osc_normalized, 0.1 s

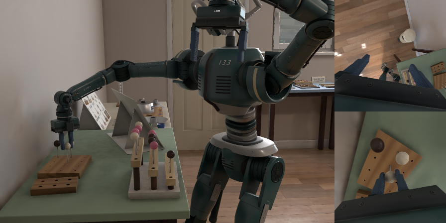R 531 -473 97, 0 0 -100, -100 -8 0, 28. L 451 352 508, 20 8 -98, 42 -91 1, 110. Base. Camera 1102 1010 567, -59 -78 -21, -80 60 -2

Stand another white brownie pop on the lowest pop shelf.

[0.000, 0.000, 0.046, 0.000, 0.000, 0.000, 0.52, 0.000, 0.000, 0.000, 0.000, 0.000, 0.000, -1.00, 0.000, 0.000, 0.000]
